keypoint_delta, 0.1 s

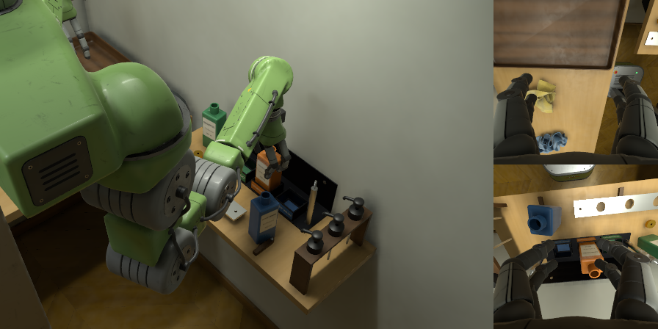R 81 903 918, 0 100 2, -63 -1 77, 63, tips 18 -39 146, 18 39 146, -18 39 146, -18 -39 146. L -453 827 1265, 0 100 0, 69 0 -73, 126, tips 18 74 147, 18 -74 147, -18 -74 147, -18 74 147. Base. Camera 1089, 3 71 71, 100 -5 0

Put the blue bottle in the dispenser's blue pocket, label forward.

R499502451496500488501502504t500499500i500501500m500501500r500499500 L500500500500500500500499500 B500500500
